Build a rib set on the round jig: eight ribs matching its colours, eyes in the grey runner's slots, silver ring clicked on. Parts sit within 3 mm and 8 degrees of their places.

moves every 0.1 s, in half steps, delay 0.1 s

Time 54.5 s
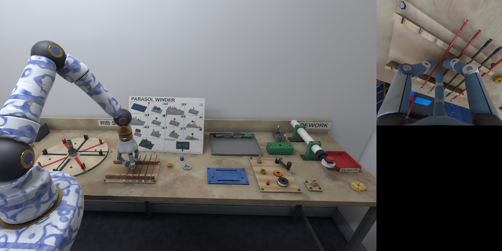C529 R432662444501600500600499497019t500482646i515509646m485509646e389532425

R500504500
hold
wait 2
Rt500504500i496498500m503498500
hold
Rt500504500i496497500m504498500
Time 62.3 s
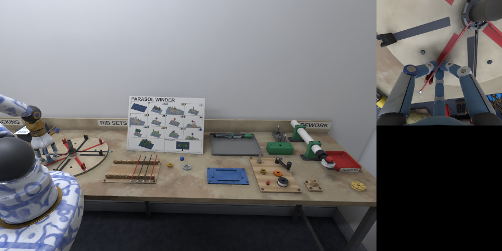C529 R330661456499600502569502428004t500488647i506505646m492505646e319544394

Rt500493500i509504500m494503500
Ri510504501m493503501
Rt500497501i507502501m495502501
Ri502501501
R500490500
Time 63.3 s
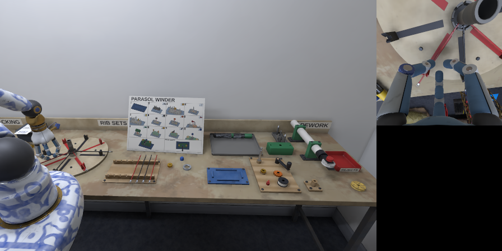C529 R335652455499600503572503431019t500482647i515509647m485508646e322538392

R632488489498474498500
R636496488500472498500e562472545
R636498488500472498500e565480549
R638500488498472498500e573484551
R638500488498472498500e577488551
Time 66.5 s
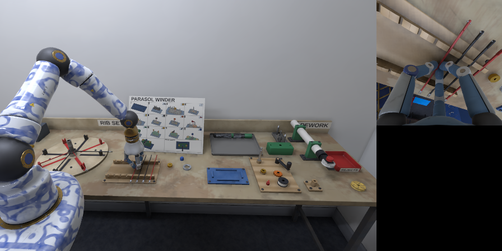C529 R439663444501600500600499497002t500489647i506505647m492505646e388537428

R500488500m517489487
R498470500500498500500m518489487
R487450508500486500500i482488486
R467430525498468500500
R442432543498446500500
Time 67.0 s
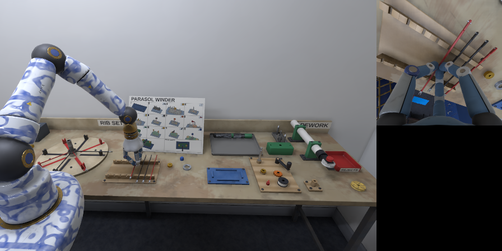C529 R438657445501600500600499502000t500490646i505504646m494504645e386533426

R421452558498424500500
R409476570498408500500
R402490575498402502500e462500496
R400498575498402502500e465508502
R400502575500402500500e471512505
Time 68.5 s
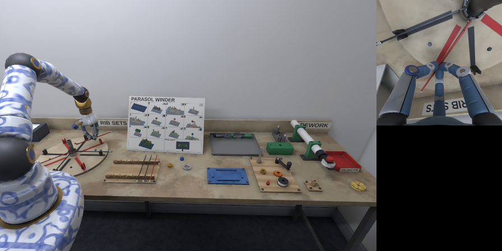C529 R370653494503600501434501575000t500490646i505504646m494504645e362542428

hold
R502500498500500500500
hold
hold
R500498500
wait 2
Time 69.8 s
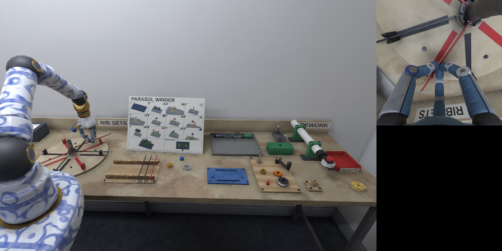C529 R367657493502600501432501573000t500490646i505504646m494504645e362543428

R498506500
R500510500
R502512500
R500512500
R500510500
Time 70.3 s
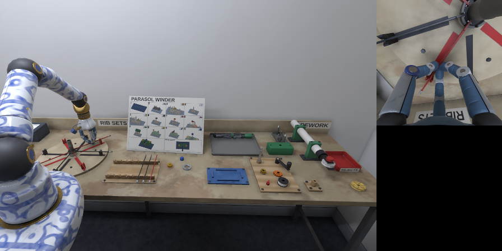C529 R367660493503600499432503573000t500490646i505504646m494504645e361546429

R500506500
hold
hold
Rt500513493i486491490m513492491
Rt500504498i495497497m505497497
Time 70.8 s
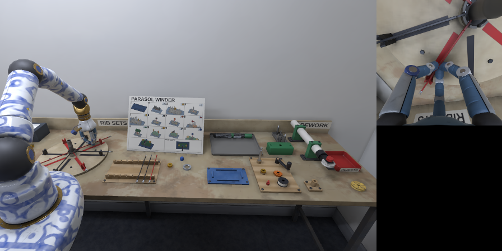C529 R367661493503600499432503573000t500490646i505504646m494504645e361547430

Rt500499500i501500500m499500500
Rt500499500i501500500m499500500
Rt500499500i501500500m499501500
Rt500498499i502501499m498501499
Rt500495500i507503500m495502500
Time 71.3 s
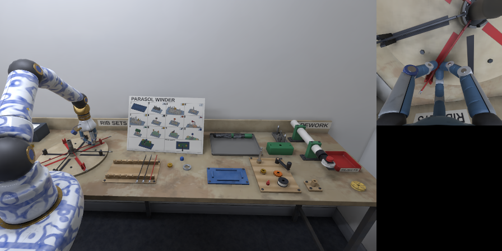C529 R367661493503600499432502573005t500487647i507505646m492506646e361547430

Rt500493500i509504500m494503501
Rt500496500i507503501m494503501
Rt500499500
R500496500
R500480500
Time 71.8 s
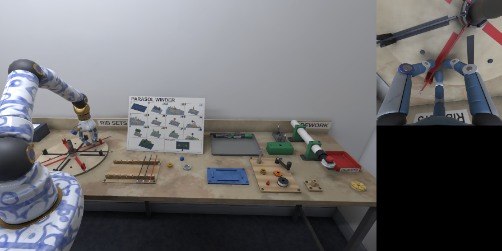C529 R367661493503600499432503573019t500482647i515509647m485509646e361547430

R505464497500504500500
R527452482500522500500
R554450468500546500500
R581464453500568500500
R601482440500586500500
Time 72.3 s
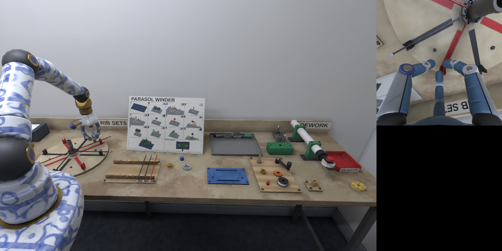C529 R375650488502600499452502588020t500482647i515509647m485509646e363538426

R613494431500596502500e527468484
R617498430500598502500
R617500430500598500500
R617500430500600498500
R619500430500600498500
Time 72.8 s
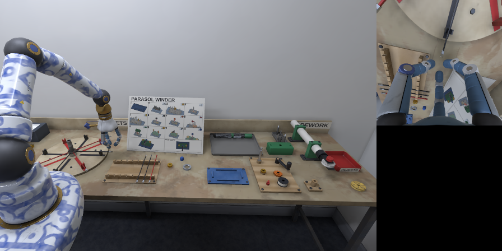C529 R406649468500600499541501591020t500482647i515509647m485509646e372529421

R617500430500598498500e537500506
R615502432500596498500e537508510
R608508435498590498500e542516515
R592524444498578500500e545526522
R574536457500562498500e543532523
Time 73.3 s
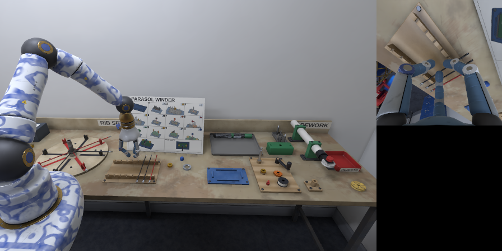C529 R437650449501600499597500524020t500482647i515509647m485509646e383529423

R547544471500540498500e533534522
R523544486500520498500
R509538495500508498500
R502530498
R498516500
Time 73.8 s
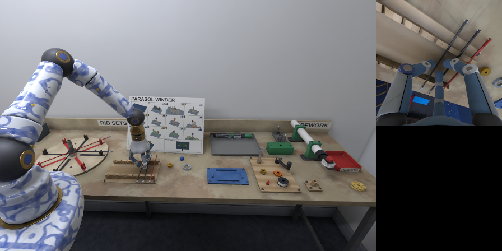C529 R446661444501600499600498496020t500482647i515509647m485509646e392538429

hold
R500500500
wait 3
Rt500505500i496497500m504498500
hold
Rt500506500i495497500m504497500
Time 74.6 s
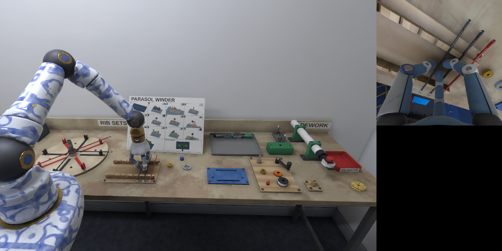C529 R446663444502600500600498497016t500485647i514508647m486508646e393539429

Rt500505500i495497500m504497500
Rt500505500i495498500m504497500
Rt500500499i495497499m504498500
Rt500500499i494496499m500499500
Rt500506497i496497497m504497497
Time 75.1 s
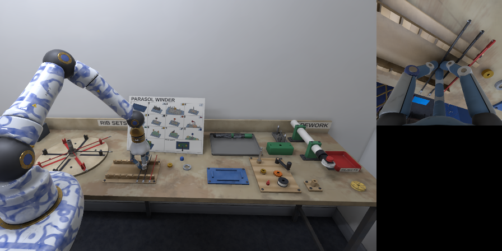C529 R446663444502600500600498497005t500488647i508505647m491505647e393539429

Rt500513494i490494493m511493493
Rt500518491i485490488m518489488
R500488500t500518490i483488487m518488487
R500470500i484488488
R495444503500494500500t500517491i482488487
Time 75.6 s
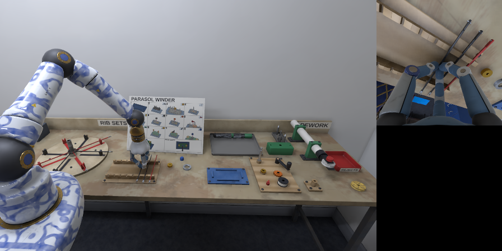C529 R446661444502600500600498497000t500491646i505504646m494504645e392538429

R487418508500486502500m517489488
R480394511498482500500
R475378514498478500500e450438449
R469370517498472500500m517489487e453440444
R466370519498468500500e462442437
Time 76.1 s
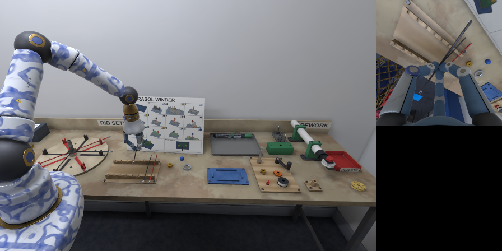C529 R441634447502600500599498513000t500491647i505505646m494505645e383524419

R453388529498456500500e469454440
R428418545498434502500e474468451
R409452558498416502500e477480468
R398480564498406500500e478492486
R394496568500402500500e480502499
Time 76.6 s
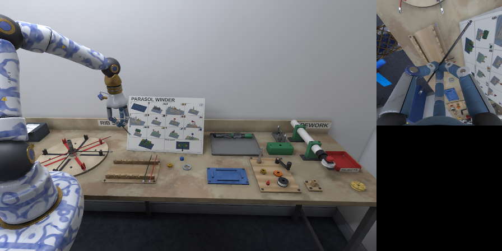C529 R423611459502600500575499566000t500491647i505505646m494505645e374513404

R392500567500402502500
R394500568500402502500
R394500568500402500500
R394500566500402500500
R394500566500402502500
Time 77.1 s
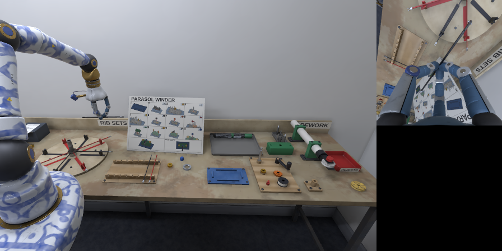C529 R393611478502600500490500599000t500491647i505505646m494505645e369515406

R394500566500402502500
R396500566502402502500e478538537
R401510561502408502500
R412524552502420500500
R432542542502436500500
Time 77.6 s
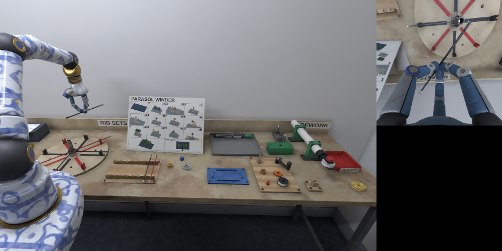C529 R364613495501600501415501553000t500491647i505505646m494505645e364525416

R453560527502454502500
R469568513502470502500
R481564507502482500500
R487562504502488500500
R488562502502488502500
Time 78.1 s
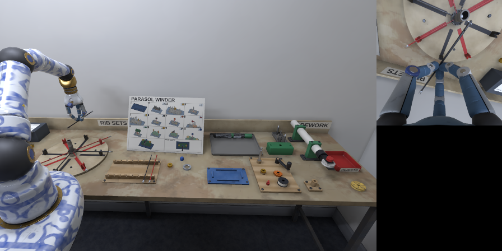C529 R354629501501600502402500521000t500491647i505505646m494505645e361536424

R488560502500488502500
R487560504500488500500
R485560504502488500500
R485560504502488500500
R488554502500488500500
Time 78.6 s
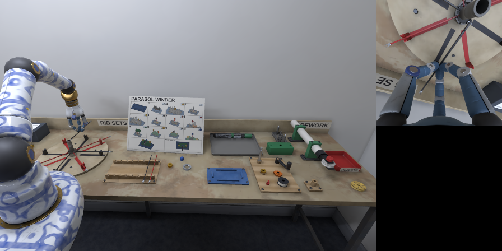C529 R350646502500600502400500509000t500491647i505505646m494505645e359545428

R489546502500490500500
R494532501502494500500
hold
hold
hold
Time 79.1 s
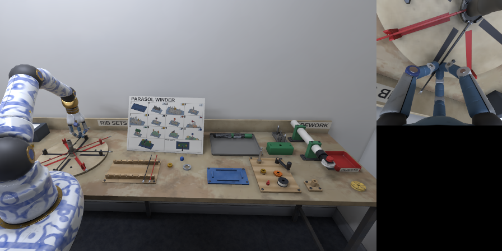C529 R348655502500600502400500503000t500491647i505505646m494505645e358551431

hold
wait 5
R501506494498500500500
R502512490498498498500
R501510492498498498500
R501506496498500498500
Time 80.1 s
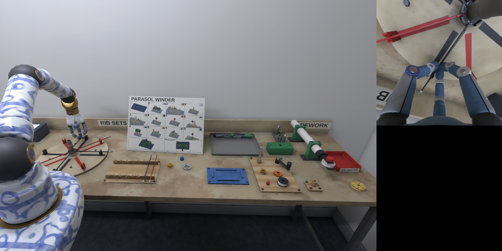C529 R348657501501600501400501502000t500491647i505505646m494505645e358551431

R500506498e488508498
R500508500500500498500e486508498
R500510500e494508501
R500512500500500498500e498508502
R500512500
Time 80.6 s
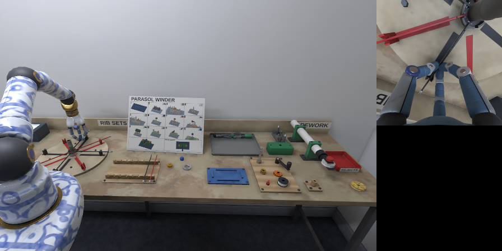C529 R348659500502600501400502502000t500491647i505505646m494505645e356553431

R500508500
hold
R500500500
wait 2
Rt500509496i491494494m509494495
Rt500501500i499500500m501500500
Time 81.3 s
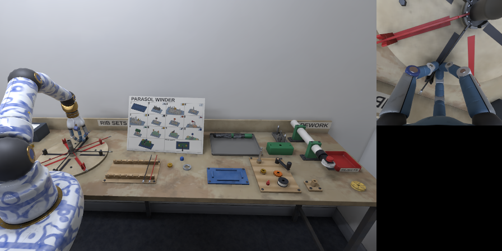C529 R348661500503600501400503502000t500491647i505505646m494505645e356555431

Rt500499500i501500500m499500500
Rt500499499i501500499m499500499
Rt500498499i501500499m499500499
Rt500498499i502501499m498501499
Rt500493499i507503500m494503500
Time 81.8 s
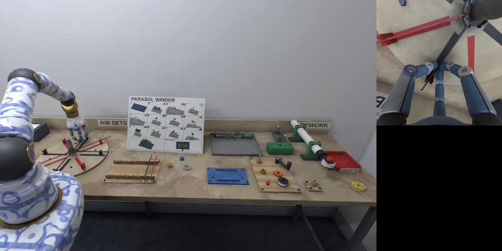C529 R348661500503600501400503502005t500487647i507506646m492506645e356555431

Rt500494500i508503501m494503501
Rt500497500m495502501
Rm497501501
R500490500
R500476500
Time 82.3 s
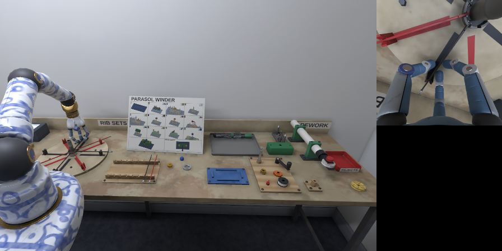C529 R348661500503600501400503502019t500482646i515509646m486509646e356555431

R511462494500510500500
R531456483500528500500
R556458471500548500500
R578470458500566502500
R596482449498580502500
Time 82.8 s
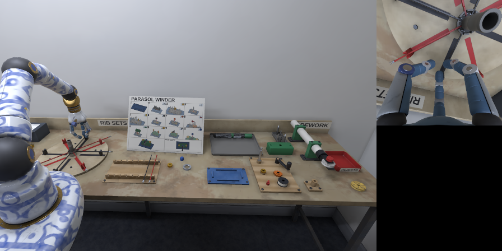C529 R357651496503600501404502529019t500482646i515509646m485509646e358545428

R604492444498588500500
R606498445500592500500e519466483
R606498445500592500500e518474487
R606498445500592500500e524478492
R607500443500592500500e527482494
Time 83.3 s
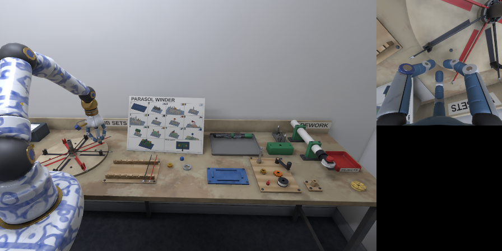C529 R386649480501600500459501591019t500482646i515509646m485509646e365533423

R607500443500592500500e531488499
R607500443500592500500e532492501
R608500445500592500500e534496504
R609500443500590500500e535502508
R607500443500590500500
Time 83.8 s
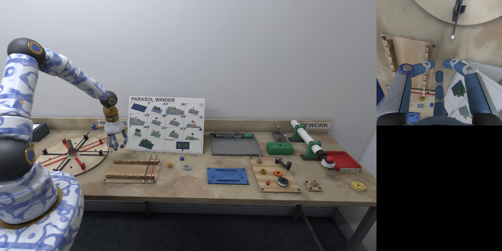C529 R416649464500600500546500589019t500482646i515509646m485509646e374529422

R606500445498592498500
R602504446498588498500
R596514449500582498500
R586524456500574498500
R573532461500562498500
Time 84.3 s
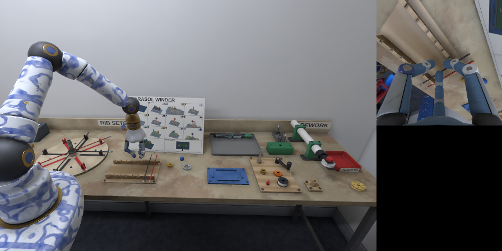C529 R444651449501600500597499525019t500482646i515509646m485509646e386532425

R551538474500544498500e531538521
R527538486500522500500
R509536495500508500500
R502530498
R500520500
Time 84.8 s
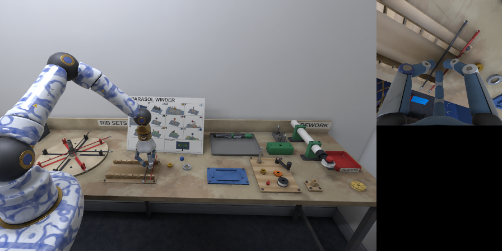C529 R453661444501600499600499497019t500482646i515509646m485509646e394541430

R500508500
hold
hold
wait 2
Rt500504500i496497500m504498500
hold
